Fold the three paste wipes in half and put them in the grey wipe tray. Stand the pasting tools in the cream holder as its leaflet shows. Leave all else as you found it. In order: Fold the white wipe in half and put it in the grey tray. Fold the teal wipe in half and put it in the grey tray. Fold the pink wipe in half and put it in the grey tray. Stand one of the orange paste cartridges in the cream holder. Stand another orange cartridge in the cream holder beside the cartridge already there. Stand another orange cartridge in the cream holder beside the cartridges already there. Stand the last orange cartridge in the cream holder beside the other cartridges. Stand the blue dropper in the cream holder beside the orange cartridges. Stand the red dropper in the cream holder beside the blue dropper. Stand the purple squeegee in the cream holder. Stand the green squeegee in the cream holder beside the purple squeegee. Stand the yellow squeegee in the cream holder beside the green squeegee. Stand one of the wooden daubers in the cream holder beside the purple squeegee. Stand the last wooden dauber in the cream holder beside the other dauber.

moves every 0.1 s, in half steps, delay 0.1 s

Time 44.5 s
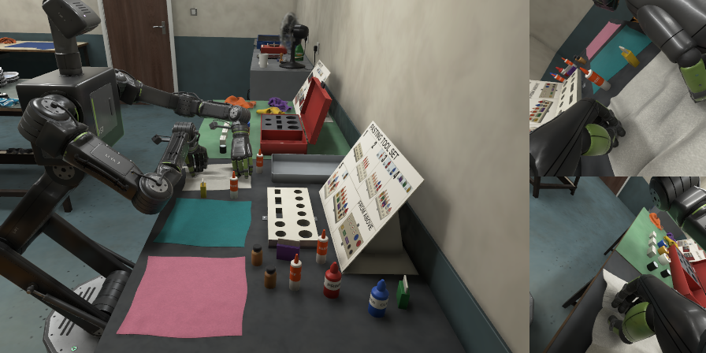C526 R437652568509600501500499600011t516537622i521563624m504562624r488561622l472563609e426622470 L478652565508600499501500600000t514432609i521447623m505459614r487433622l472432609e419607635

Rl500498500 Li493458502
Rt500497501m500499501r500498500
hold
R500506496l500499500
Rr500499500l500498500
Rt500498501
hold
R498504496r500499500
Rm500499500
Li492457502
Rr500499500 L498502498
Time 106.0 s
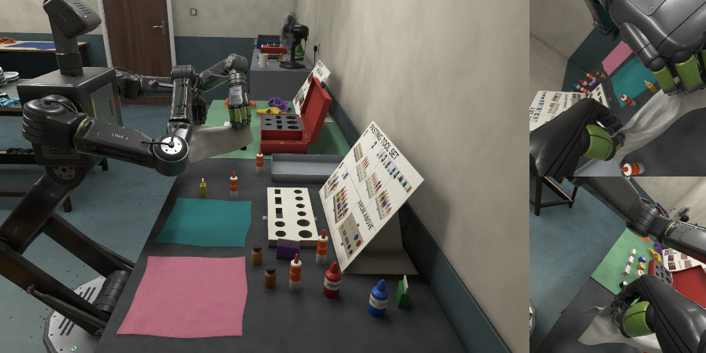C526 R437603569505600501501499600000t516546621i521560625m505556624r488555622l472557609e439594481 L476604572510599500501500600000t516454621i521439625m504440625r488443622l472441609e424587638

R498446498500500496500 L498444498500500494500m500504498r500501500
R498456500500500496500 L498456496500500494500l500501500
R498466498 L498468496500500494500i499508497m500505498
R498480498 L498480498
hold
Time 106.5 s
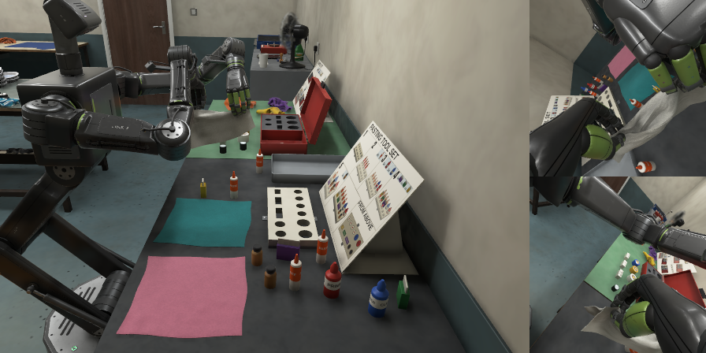C526 R437592569507600501501499600000t516546621i521560625m505556624r488553621l472557609e440587483 L477592571516599500501500600000t516454622i521439625m504440625r488444622l472442609e425582637

hold
L498498498
hold
hold
R496498496
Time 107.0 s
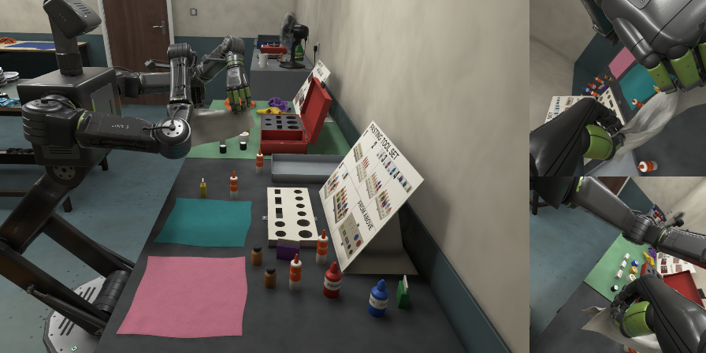C526 R437591570507600501501499600000t516546621i521560625m505556624r488553621l472557609e440587483 L477592571515599500501500600000t516454622i521439625m504440625r488444622l472443609e425582637

hold
hold
R498498498
hold
hold
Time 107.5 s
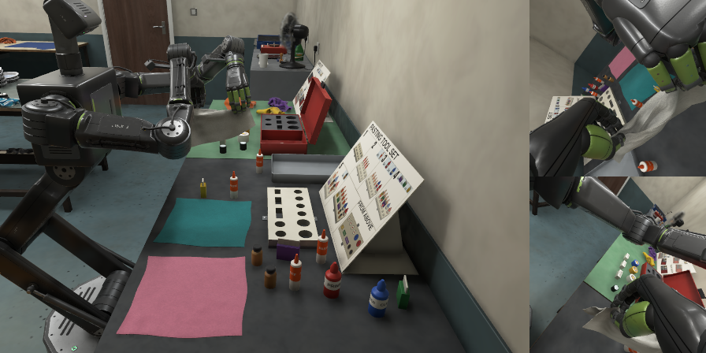C526 R437591569507600501501499600000t516546621i521560625m505556624r488553621l472557609e440587483 L477592571516599500501500600000t516454622i521439625m504440625r488444622l472443609e425582637

hold
hold
hold
hold
hold
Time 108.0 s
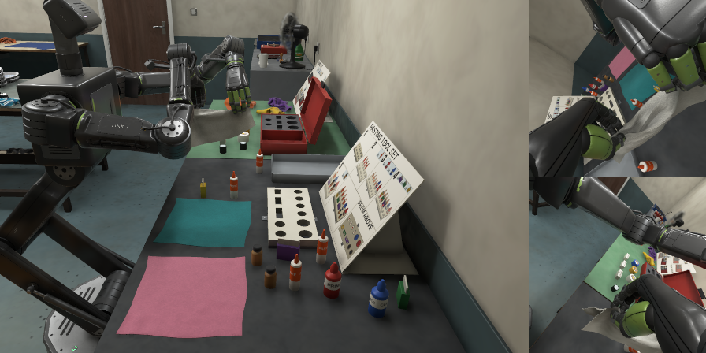C526 R437592569507600501501499600000t516546621i521560625m505556624r488553621l472557609e440587483 L477592571516599500501500600000t516454622i521439625m504440625r488444622l472443609e425582637

hold
B504500500
B512500500
B524500500
R506500498500500500500 B534500500
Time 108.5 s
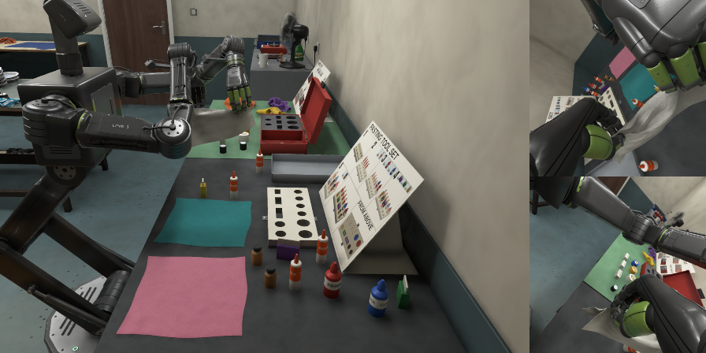C526 R439591569508600501500499600000t516546621i521560625m505556624r488553621l472557609e445587483 L479591571516599500501500600000t516454622i521439625m504440625r488444622l472443609e430582637

B543500500
B549500501
B553500501
R498498498 B553500500
B550500500
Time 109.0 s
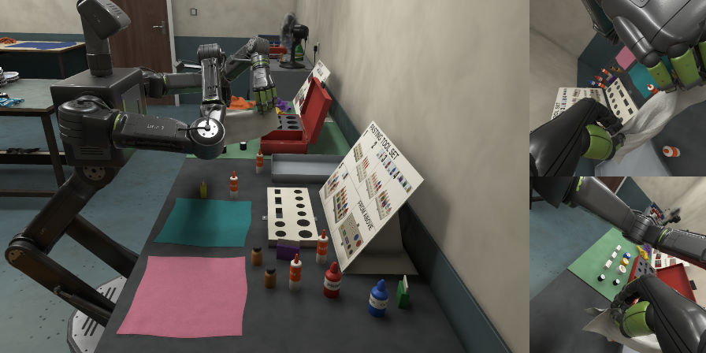C526 R463591569507600501500499600000t516546621i521560625m505556624r488553621l472557609e466586483 L502592572515599500500500600000t516454622i521439625m504440625r488444622l472443609e451582637

B546500500
B539500501
B531500500
B520500500
B509500500
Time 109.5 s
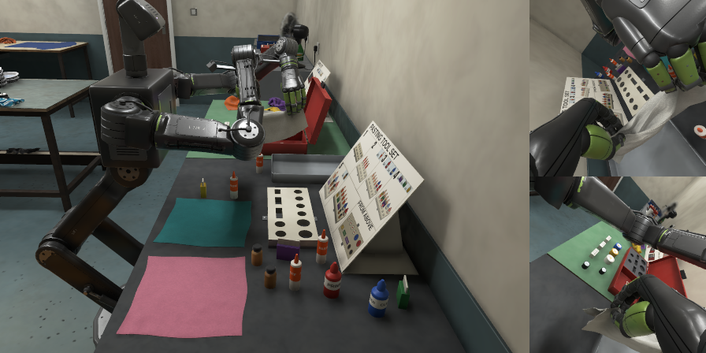C526 R486592569507600501500499600000t516546621i521560625m505556624r488553621l472557609e489586483 L525592572515599500500500600000t516454622i521439625m504440625r488444622l472443609e473582637

hold
hold
hold
hold
hold
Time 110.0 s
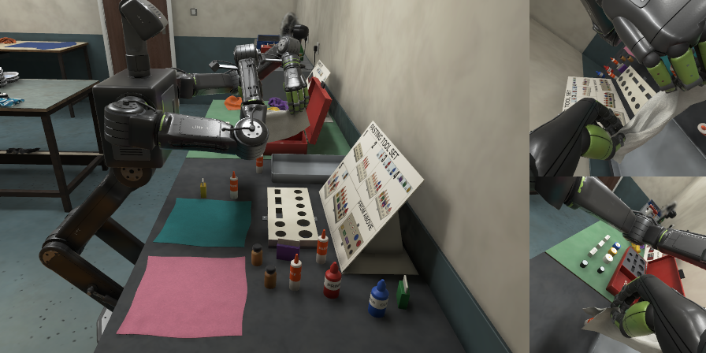C526 R487591569508600501500499600000t516546621i521560625m505556624r488553621l472557609e491586483 L526592571516599500500500600000t516454622i521439625m504440625r488444622l472443609e475582637

hold
hold
hold
hold
hold
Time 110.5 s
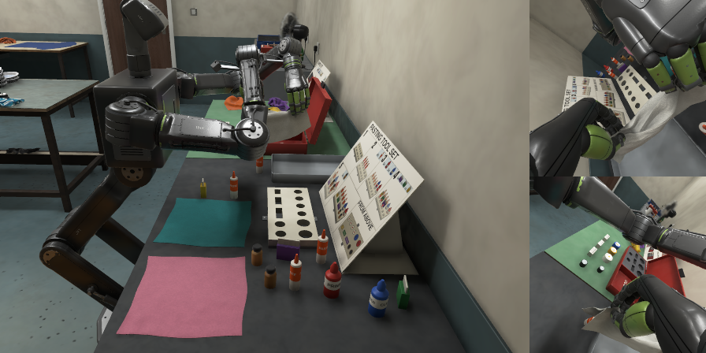C526 R488591569507600501500499600000t516546621i521560625m505556624r488553621l472557609e491586483 L527592571516599500500500600000t516454622i521439625m504440625r488444622l472443609e476582637

R518498506 L518498504500500498500
R536498514500500498500 L538500512500500494500
R550500521e502476508 L554500519500500492500
R558502527500500498500e504454502 L560500523500500490500
R562502527500500496500e504446502 L564502525500500490500
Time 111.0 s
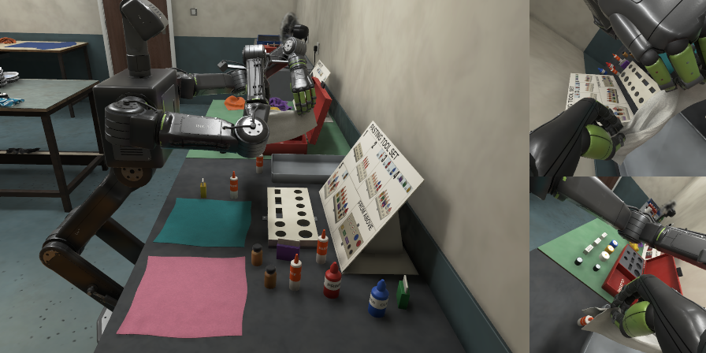C526 R495592572508600500500500600000t516546621i521560625m505556624r488553621l472557609e491584484 L535592574519598500500500600000t516454622i521439625m504440625r488444622l472443609e477582635

R560502527 L562504527500500490500
R556504529502500496500 L558506527502500490500
R552506529502502496500e496450512 L554506527502500490500
R548510528502502494500e496438508 L550510525500500492500
R544508526e494458520 L544510524500500492500
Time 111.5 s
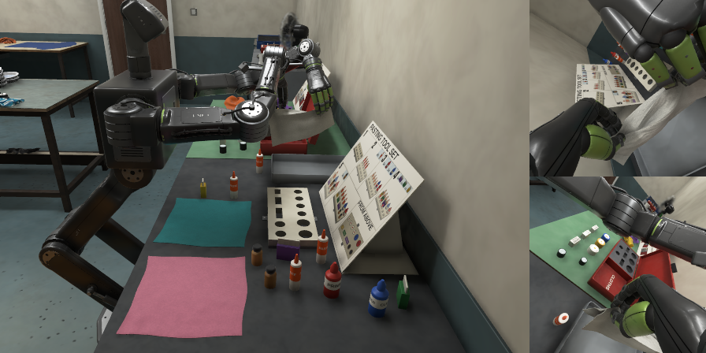C526 R513594581512599499501501600000t516546621i521560625m505556624r488553621l472557609e491569488 L553595583527596500501500600000t516454622i521439625m504440625r488444622l472443609e481579628

R534514528502500496500e494482532 L536514524502500492500
R532516528502500496500e492486530 L532516524502498492500
R526530526504500496500e494492524 L528530522504498494500
R522542524506498496500e496500520 L524544522506498496500
R518550520508498496500e498508512 L518550520506498496500
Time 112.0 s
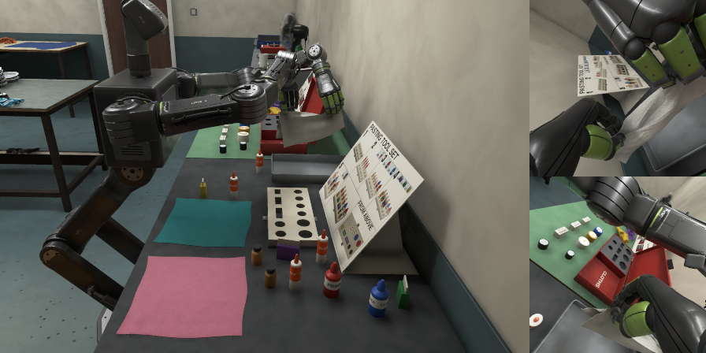C526 R522599588514599500500499600000t516546621i521560625m505556624r488553621l472557609e490566494 L563600589532595501500499600000t516454622i521439625m504441625r488444622l472443609e483579626

R514554518508500496500e500516512 L514552516506498496500
R508546514506500496500 L508544512506498496500
R502534510506500498500 L504534508506498498500
R500518502 L500516504
hold
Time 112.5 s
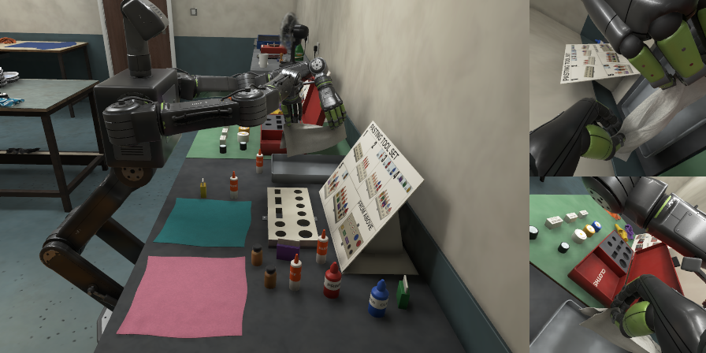C526 R526613594517598506499494600000t516546621i521560625m505556624r488553621l472557609e490570496 L567613594534594507498494600000t516454622i521439625m504441625r488444622l472443609e482584626

hold
hold
hold
hold
hold
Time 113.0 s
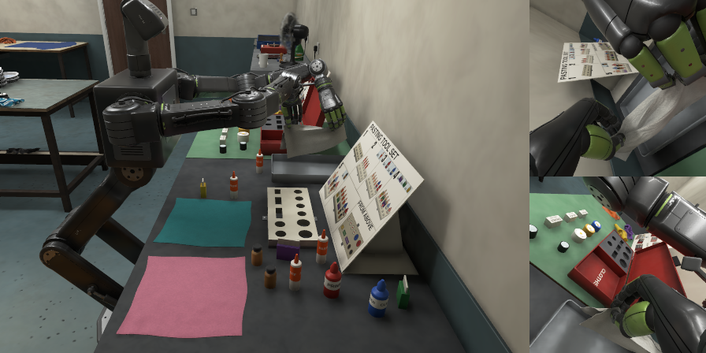C526 R526613593517598507499493600000t516546621i521560625m505556624r488553621l472557609e490570496 L567613594534594507498493600000t516454622i521439625m504441625r488444622l472443609e482584626

hold
hold
hold
hold
hold
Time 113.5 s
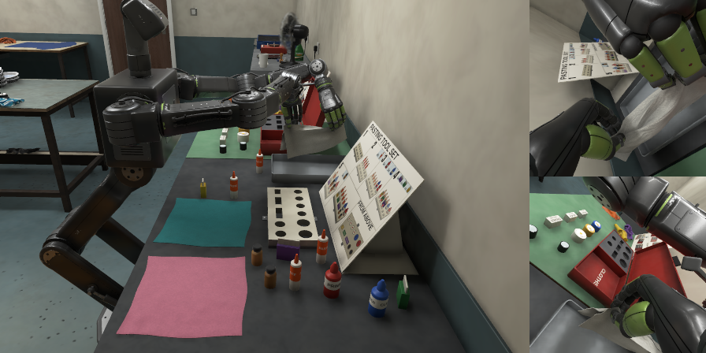C526 R526613593517598507499493600000t516546621i521560625m505556624r488553621l472557609e490570496 L567613594534594507498493600000t516454622i521439625m504441625r488444622l472443609e482584626

hold
hold
hold
hold
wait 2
R498508498502500500500 L498508496
